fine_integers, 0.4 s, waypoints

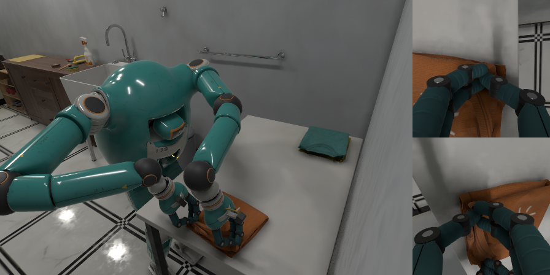R 420 -146 821, 13 41 -90, -10 91 40, 0, tips 0 -10 144, 12 -1 145, -12 1 145. L 563 -122 821, 24 23 -94, 8 -97 -22, 0, tips 0 7 143, 12 0 145, -12 -2 147. Base. Camera 862 -471 1408, -64 59 -50, 70 71 -6
42013,-14599,82100,-1108,29249,6289,0,0,-979,14352,1151,-74,14533,-1152,69,14504,56303,-12199,82136,-28892,-835,-3657,0,0,667,14313,1151,-31,14494,-1151,-181,14693,0,0,0

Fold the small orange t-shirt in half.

41989,-14905,82028,-1110,29238,6293,0,0,1845,12537,1152,-2370,13008,-1152,-2180,13132,56482,-12418,82047,-28781,-841,-3751,45,0,-2067,12445,1151,2151,13086,-1151,2443,13021,3,-6,-2
